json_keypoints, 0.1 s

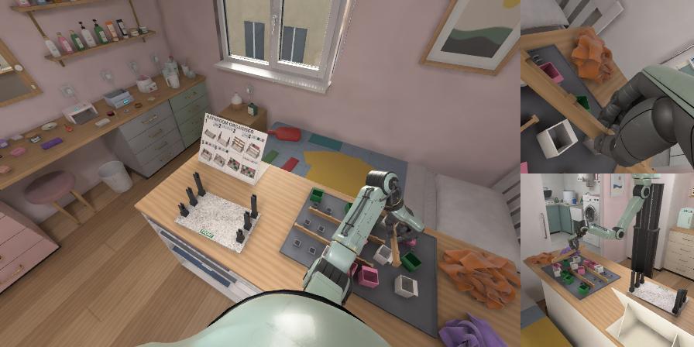R 605 -308 202, -20 -5 -98, 7 -100 4, 2, tips 20 45 148, 30 67 150, 8 66 149, -14 52 67. Base. Camera 105 28 904, 64 24 -73, 35 -94 0
{"arm": {"points": [628.8, -302.1, 319.8, 604.6, -297.4, 201.9, 606.1, -319.5, 202.7], "thumb": [19.8, 45.3, 148.0], "index": [29.6, 66.8, 149.6], "middle": [8.2, 66.3, 149.0], "ring": [-14.2, 52.1, 66.9]}, "base": [0.0, 0.0, 0.000]}

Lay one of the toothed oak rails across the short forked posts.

{"arm": {"points": [646.6, -249.5, 328.7, 621.8, -247.2, 210.9, 625.1, -267.0, 211.5], "thumb": [21.8, 67.3, 139.1], "index": [27.9, 55.0, 145.4], "middle": [7.3, 56.0, 144.3], "ring": [-14.3, 52.2, 67.0]}}
